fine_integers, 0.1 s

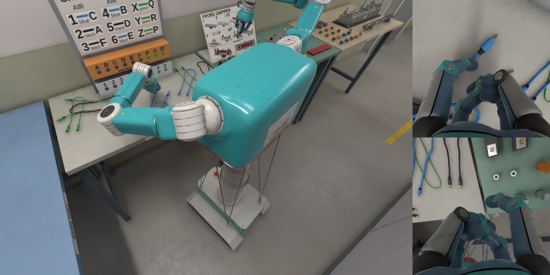R 382 -383 1113, 19 7 -98, -92 -33 -21, 0, tips 0 15 99, 17 0 123, 0 -15 77, -17 0 123. L 563 98 898, 37 -34 -86, 65 -57 50, 0, tips 0 -15 100, 15 0 123, 0 15 77, -15 0 123. Base. Camera -269 530 1597, 43 -45 -78, -71 -71 1
38154,-38291,111298,-24244,17075,-1717,0,0,1473,9924,1692,0,12321,0,-1519,7659,-1691,0,12321,56343,9836,89793,24128,10845,2859,0,0,-1482,9970,1487,0,12312,0,1520,7684,-1476,0,12299,0,0,0

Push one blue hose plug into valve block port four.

38185,-38306,111277,-24246,17077,-1714,0,0,2331,8517,1620,0,12263,0,-1717,7875,-1619,0,12264,56635,9327,87953,24204,10709,2756,0,0,-2379,8514,1465,0,12343,0,1742,7892,-1455,0,12348,-14,0,1
